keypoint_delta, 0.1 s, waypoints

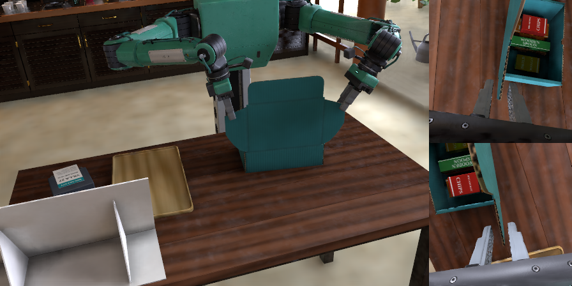R 14 525 1144, 23 97 2, 9 0 -100, 22. L 357 533 1172, -54 84 -5, -8 0 100, 22. Base. Camera 749, -3 48 88, 100 7 0

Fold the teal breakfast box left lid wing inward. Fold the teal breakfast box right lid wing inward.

R501503500501500479497501522 L498503501501500477498500521 B500499500
